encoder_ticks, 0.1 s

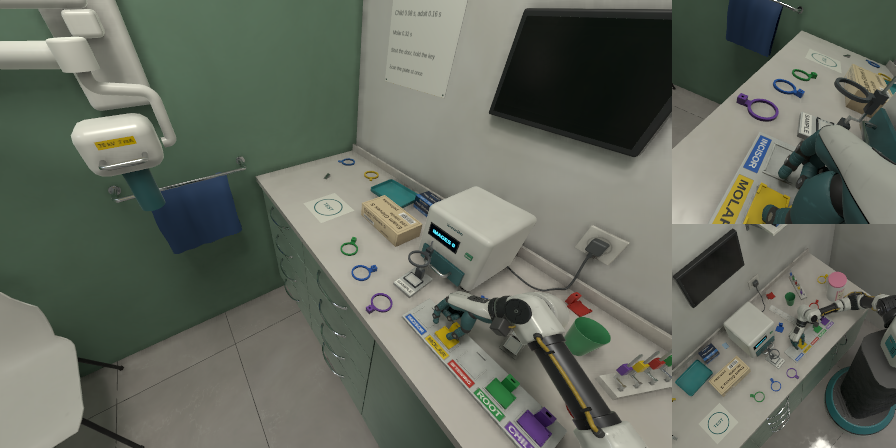R joints 0 39 106 69 -67 -15, 425 -287 36, -8 32 -95, 88 47 9, 18, tips 16 23 125, 16 69 125, 7 43 74, -10 40 66, -21 39 60. Torso joints 455. Base. Camera 73 -6 669, 77 -2 -63, -3 -100 0
2053,2494,3255,2834,1280,1874,18,16,23,125,16,69,125,7,43,74,-10,40,66,-21,39,60,455,0,0,2048

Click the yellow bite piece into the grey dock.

2043,2498,3249,2846,1301,1860,14,8,27,125,15,68,125,6,43,75,-10,41,66,-21,39,60,455,0,0,2048
